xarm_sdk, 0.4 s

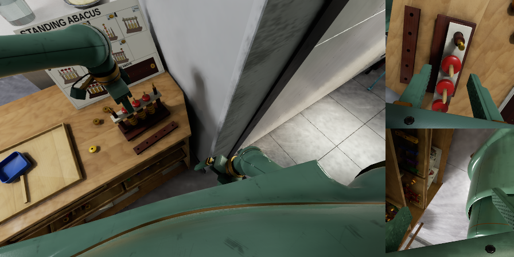R 238 -107 677, 9 56 -82, -63 -61 -48, 110. L 496 119 887, 0 0 -100, 91 42 0, 50. Camera 139 -16 1323, 44 -11 -89, -25 -97 0
right.set_servo_cartesian([237.8, -107.0, 676.6, -149.6, 17.5, -35.9])
right.set_gripper_position(850)
left.set_servo_cartesian([495.8, 118.9, 886.9, -179.7, 0.0, 114.7])
left.set_gripper_position(387)

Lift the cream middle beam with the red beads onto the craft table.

right.set_servo_cartesian([237.8, -107.2, 676.5, -149.6, 17.5, -36.0])
left.set_servo_cartesian([495.9, 119.1, 856.8, -179.9, 0.2, 114.7])
